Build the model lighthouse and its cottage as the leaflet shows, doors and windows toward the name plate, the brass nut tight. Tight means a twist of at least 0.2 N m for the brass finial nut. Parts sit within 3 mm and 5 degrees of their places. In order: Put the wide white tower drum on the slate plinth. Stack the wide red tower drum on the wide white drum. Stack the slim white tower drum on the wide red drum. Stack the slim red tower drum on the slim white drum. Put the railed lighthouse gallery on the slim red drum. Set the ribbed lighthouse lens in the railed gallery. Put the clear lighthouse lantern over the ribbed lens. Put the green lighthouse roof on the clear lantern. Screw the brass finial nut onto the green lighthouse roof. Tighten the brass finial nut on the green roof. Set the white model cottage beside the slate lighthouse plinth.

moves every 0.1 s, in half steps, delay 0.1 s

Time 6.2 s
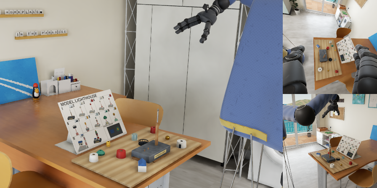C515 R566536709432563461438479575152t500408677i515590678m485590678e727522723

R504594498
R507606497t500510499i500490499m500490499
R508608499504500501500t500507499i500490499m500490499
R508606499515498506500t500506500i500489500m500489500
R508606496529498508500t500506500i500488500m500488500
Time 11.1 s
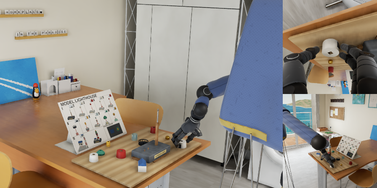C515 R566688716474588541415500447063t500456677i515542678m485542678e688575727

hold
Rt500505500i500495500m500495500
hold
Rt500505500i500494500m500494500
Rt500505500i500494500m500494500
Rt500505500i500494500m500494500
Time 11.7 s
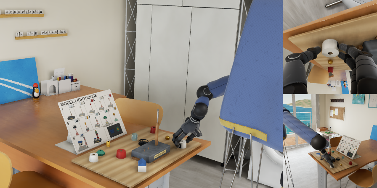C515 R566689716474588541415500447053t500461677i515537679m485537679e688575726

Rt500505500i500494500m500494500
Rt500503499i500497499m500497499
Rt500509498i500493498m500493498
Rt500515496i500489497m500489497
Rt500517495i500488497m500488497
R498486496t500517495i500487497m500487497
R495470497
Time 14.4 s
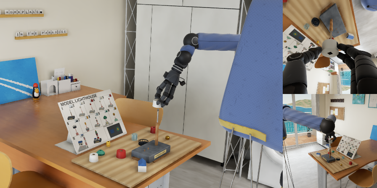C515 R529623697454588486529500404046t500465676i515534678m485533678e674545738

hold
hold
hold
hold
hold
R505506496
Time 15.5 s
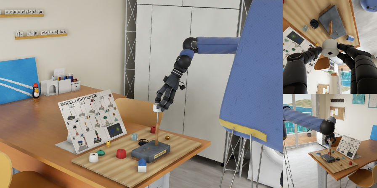C515 R530630697455588485529499404046t500465676i515534678m485533678e673548737

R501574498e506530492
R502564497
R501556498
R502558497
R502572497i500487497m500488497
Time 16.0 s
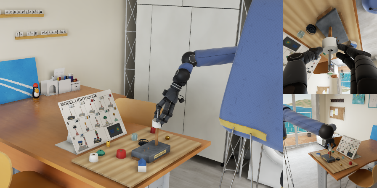C515 R530648697455588485530499404040t500467676i515533678m485528677e673556736

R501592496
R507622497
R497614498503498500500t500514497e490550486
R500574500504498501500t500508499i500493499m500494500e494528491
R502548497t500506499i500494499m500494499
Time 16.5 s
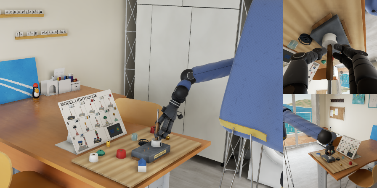C515 R529672697455588484531498405015t500482672i515518673m485520675e672567732

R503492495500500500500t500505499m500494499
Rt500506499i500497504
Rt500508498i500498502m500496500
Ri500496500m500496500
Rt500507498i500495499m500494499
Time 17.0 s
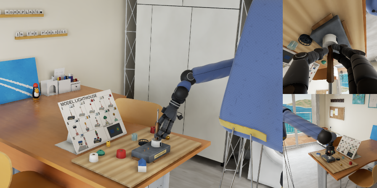C515 R530671697455588483531498405007t500485673i515514675m485515675e672568732

Rt500504499i500498500m500496499
Rt500501500i500502501m500500499
Rt500499500i500505501m500502500
Rt500497500i500506501m500504500
Rt500496500i500507501m500505500
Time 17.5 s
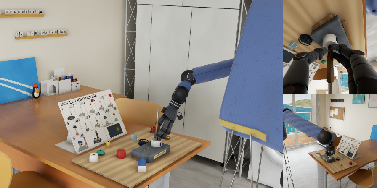C515 R530671697455588484531498405008t500483673i515513674m485515675e672568732

Rt500494500i500509501m500507500
Rt500482502i500521503m500516502
Rt500483503i500526504m500516503
Ri500526503m500513502
Ri500513502
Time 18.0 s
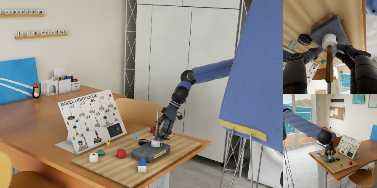C515 R530672696455588484531498405046t500465676i515535677m485532677e672568732

Ri500499500
Ri500494500
hold
Rm500501500
hold
R506494499t500493500i500505500m500507500
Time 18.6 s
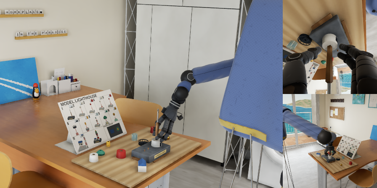C515 R530672696455588484531498405051t500463676i515537678m485536678e672568732

R522486500t500491500i500508500m500508500
R543474498500508500500i500507500
R564460481500522500500
R571452457500538500500
R551454433502552501500
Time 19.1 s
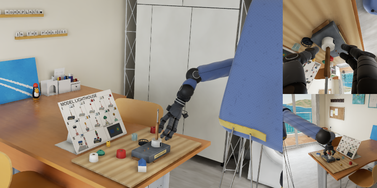C515 R538667696454588487524498403067t500454676i515544678m485543678e682565732

R522464423502558501500e494512498
R497476424500554500500e452532498
R483482430498550499500e422544496
R475486438501544498500e399546498
R471490450501538498500e386534496
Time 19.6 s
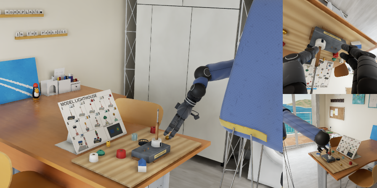C515 R544658679452587510475498403068t500454676i515544678m485544678e677570731

R468492455501536498500e371524495
R467492460501534498500e359514492
R469494468501528498500e369498491
R472496478502522497500e383482496
R475496483502520497500e392466498
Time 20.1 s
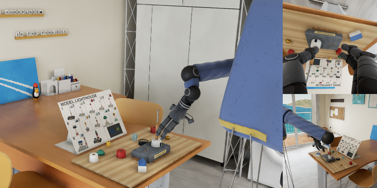C515 R536656668457587524446497416068t500454676i515545678m485544678e646576729

R475498480502520497500e384446502
R474498482501520498500e378418500
R474498484501520496500e376406496
R471496485501522496500e371400485
R463498484500526497500e362398467
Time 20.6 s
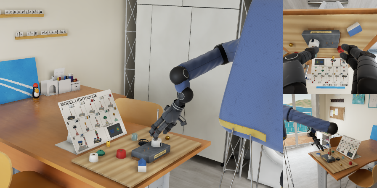C515 R530656665462587532432498427068t500454676i515545678m485544678e614559728

R457498485501532498500e357400453
R454500485501534496500e364414439
R446502487501538496500e375428432
R435504491501544498500e384438426
R429506494501550498500e391448419
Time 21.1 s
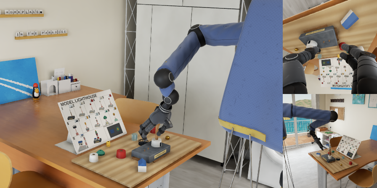C515 R518657662474587542414499450068t500454676i515545678m485544678e577535715

R422510499500556497500e395444409
R418516506500560497500e397442399
R415520514501562498500e404450396
R419526519500562500500e423478404
R420530524500560500500e445524425
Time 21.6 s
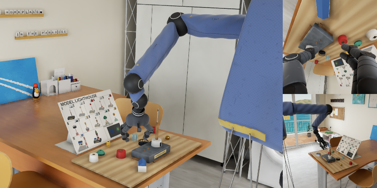C515 R498661664500586550400500500068t500454676i515545678m485544678e548521689

R427540527500556500500e462562442
R439552528500544500500
R453556526500530500500
R471542517502514501500
R488526506
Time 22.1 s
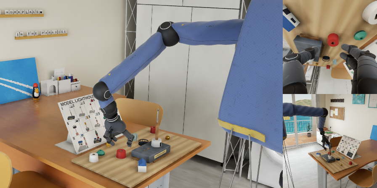C515 R480673671523587544411501545068t500454676i515545678m485544678e537534672

R498512499500498503500
R501502498
hold
hold
hold
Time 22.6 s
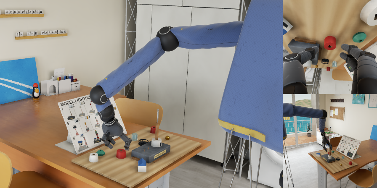C515 R478677672523587544412500547068t500454676i515545678m485544678e537538670

hold
R507508507502502501500t500502500i500498500m500499500
R515522518t500503500m500498500
R513536519t500508500i500494500m500494500
R509540511t500501500i500499500m500499500
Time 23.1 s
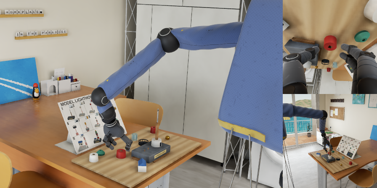C515 R480681675523587545412499548065t500456676i515543678m485543678e538540672

R507534505t500507499i500494499m500495499e500526490
R504522501t500500501i500499500m500499500
R500508497
R501500498t500498501
Rt500499500
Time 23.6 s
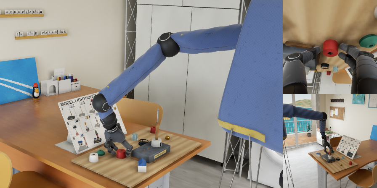C515 R481688676523587544412499547058t500459677i515540678m485540678e538545671

hold
hold
hold
Rt500505499i500495500m500496500
Rt500505500
Rt500505500i500495500m500496500
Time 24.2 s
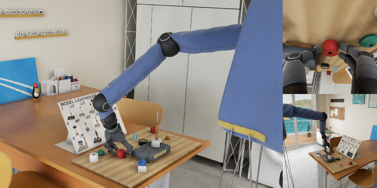C515 R481688676523587544412499547054t500461676i515538678m485538678e538545671

Rt500505500i500495500m500496500
Rt500505500i500495500m500496500
Rt500505500i500495500m500496500
Rt500499500i500501500m500496500
Rt500499500i500501500m500496501
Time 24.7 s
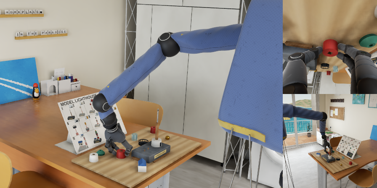C515 R481688676523587544412499547044t500466677i515533678m485532678e538545671

Rm500500501
Rt500508498i500494499m500497499
Rt500514497i500490498m500493498
Rt500518495i500486497m500489497
R501486498m500489497
R501466498i500486496m500488496
R507444500500486500500
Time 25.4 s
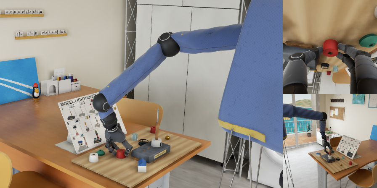C515 R481687676523587545412499547041t500469676i515533678m485531678e538544671

R514428500500462500500m500488497
R520426502500446500500e523408550
R520438502500442500500e523410543
R520448502498440499500
R520452502498440499500e545446561
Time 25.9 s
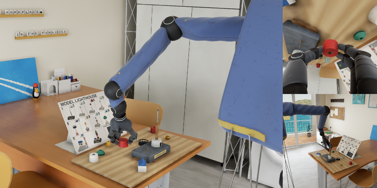C515 R484671677506586550401498514040t500469676i515532678m485530678e543524682

R521454505500440500500e566470580
R521454508500438500500e583488595
R523454509500438500500e587472588
R523454509500440500500
R523454506500440500500
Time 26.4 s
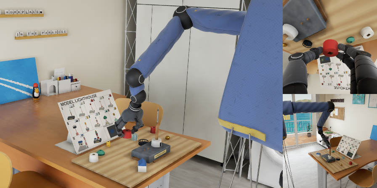C515 R489659679478586545409500457040t500469676i515532678m485530678e560512702

R521452508500438500500e597446571
R525456510497438500500e607448570
R526456511497438500500e614452568
R525456513497438500500e619458564
R524456514497438500500e619464557
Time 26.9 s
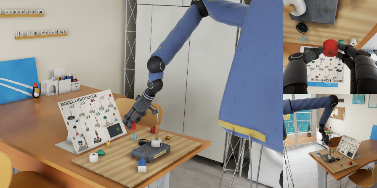C515 R495648682458587527447501415040t500469676i515532678m485530678e585497719

R525458513497438500500e615468549
R525458513499436502500e606474540
R524458514499436502500e612496542
R526460516498438499500e626532550
R527462517498438499500e628554548
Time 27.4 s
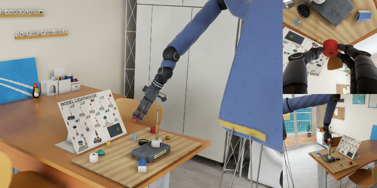C515 R502637685450587500502501400040t500469676i515532678m485530678e613489730

R529462518497438500500e613562538
R529464518497438500500e593560528
R527466517498438499500e563538518
R528468515498438499500
R528468515498438499500e512492501
